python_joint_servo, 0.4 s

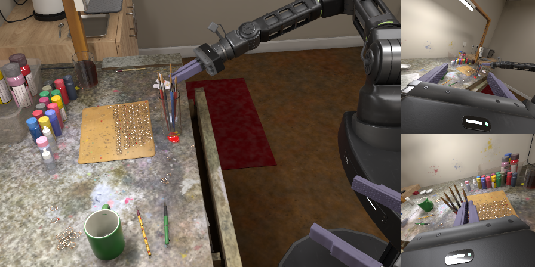R joints -76 -60 -100 115 -19 6 -65, 587 -410 190, 90 27 -34, 26 -96 -7, 6. L joints -24 -33 -68 143 48 60 52, 369 220 340, 62 -78 -7, -78 -62 4, 110. Torso joints 531. Camera 612 540 783, -8 -76 -65, -99 11 -1
right.servo_j([-1.329, -1.040, -1.739, 2.001, -0.331, 0.108, -1.130])
right.gripper.move(0.006)
left.servo_j([-0.421, -0.577, -1.180, 2.502, 0.842, 1.045, 0.903])
left.gripper.move(0.110)
torso.move(0.531)

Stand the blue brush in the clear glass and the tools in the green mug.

right.servo_j([-1.331, -1.047, -1.743, 1.998, -0.334, 0.108, -1.134])
right.gripper.move(0.030)
